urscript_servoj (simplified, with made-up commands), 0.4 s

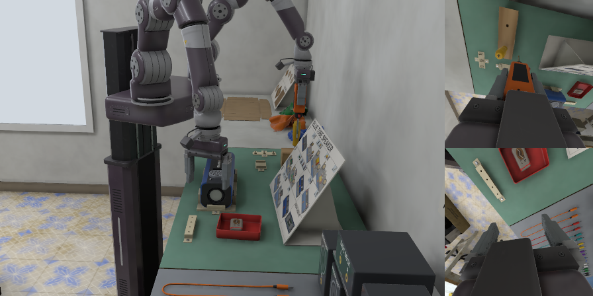R joints 33 15 45 100 1 20 -124, 329 -360 211, 0 0 -100, 100 1 0, 94. L joints 18 23 14 109 -1 34 3, 408 301 298, 0 0 -100, 34 -94 -1, 46. Torso joints 850. Base. Camera 804 -1381 697, -37 87 -33, 92 39 1
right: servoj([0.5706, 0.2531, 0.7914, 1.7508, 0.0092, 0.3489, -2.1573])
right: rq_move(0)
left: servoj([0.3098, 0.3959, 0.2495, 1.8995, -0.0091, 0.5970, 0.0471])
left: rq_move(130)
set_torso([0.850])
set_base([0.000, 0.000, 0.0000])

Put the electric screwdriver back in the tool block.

right: servoj([0.5699, 0.2541, 0.7912, 1.7499, 0.0086, 0.3492, -2.1564])
left: servoj([0.3393, 0.5272, 0.1985, 1.7199, -0.0082, 0.6966, 0.0162])
left: rq_move(157)
